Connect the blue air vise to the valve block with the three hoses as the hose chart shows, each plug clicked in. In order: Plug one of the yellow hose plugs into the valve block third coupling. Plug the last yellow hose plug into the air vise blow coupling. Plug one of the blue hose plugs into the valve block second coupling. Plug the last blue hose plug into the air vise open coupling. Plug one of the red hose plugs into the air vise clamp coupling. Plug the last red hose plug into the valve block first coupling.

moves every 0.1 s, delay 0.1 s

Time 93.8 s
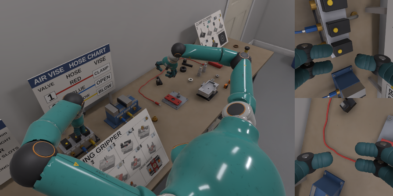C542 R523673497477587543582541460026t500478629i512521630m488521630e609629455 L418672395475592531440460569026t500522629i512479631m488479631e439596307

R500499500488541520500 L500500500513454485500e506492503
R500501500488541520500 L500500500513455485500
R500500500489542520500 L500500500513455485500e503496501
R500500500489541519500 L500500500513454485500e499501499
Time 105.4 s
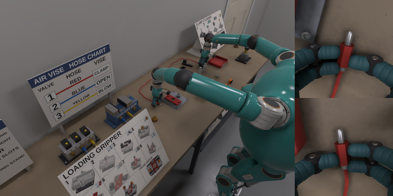C542 R611721590500600500434500425008t500486628i512512629m488510629e675653554 L512720481500600500461500408007t500513627i512488629m488489629e538628420

Lm500515492
Lt500483490
R500501500 L499501500
R498497501 L498496502
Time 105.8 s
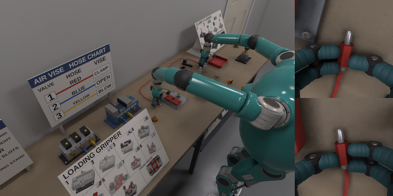C542 R611721590500600500434500425007t500487627i512512630m488510630e675653554 L512720481500600500461500408007t500513627i512488629m488489629e538628420

R496490502 L496489504
R491479504t500518489i500483491m500484491 L493476509t500483489i500517491m500516491
R489469506 L492465511
R487462506501498501500 L492457511501503501500
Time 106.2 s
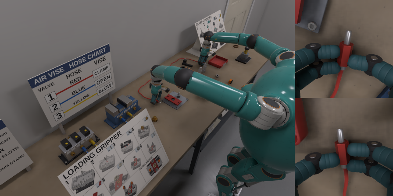C542 R609716591500600500434500425007t500487628i512512630m488510630e673651554 L511715483500600500460500408007t500513628i512488630m488489630e538626420

R487457506502496501500 L493452509502507502500
R489454505503493502500t500519487i500482489m500483489 L495450506503509504500
R491453504505491503500 L497449504504511505500
R492453504506490503500 L498449502504513505500t500482488i500517490m500517490e505470487
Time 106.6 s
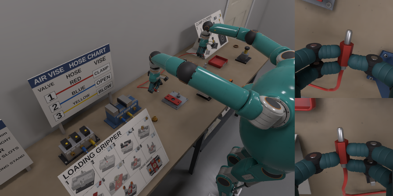C542 R603698594498600503439501421006t500487629i512511630m488509631e669644553 L508695487497600504453502412007t500513628i512489630m488490630e540617419

R492453503506489503500 L498450502504513505500
R492453504505489503500 L498450502503513506500
R492453504506489502500 L498449502503513507500
R492453503506489502500 L499448503503513506500
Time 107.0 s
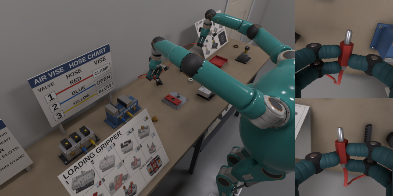C542 R600677596492599510452505412006t500487629i512511630m488509631e668634553 L507672488490599511436502423007t500513628i512489630m488490630e543605414

R492453503506489502500 L498448502503513506500
R492454504507489502500 L498449502503513507500
R492453504507489502500 L498449502502512508500
R492454503507489502500 L499450503502512508500
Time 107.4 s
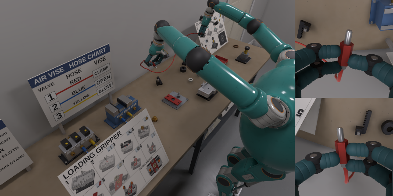C542 R596656597486597518467513406006t500487629i512511630m488509631e664625551 L506649489483597519422498438007t500513628i512489630m488490630e546597409

R492453503507489502500 L498449503502513508500
R492453504507489501500 L498451501501514508500
R492454503508489501500 L498454500500514509500
R492456502509488500500 L496460498499514509500
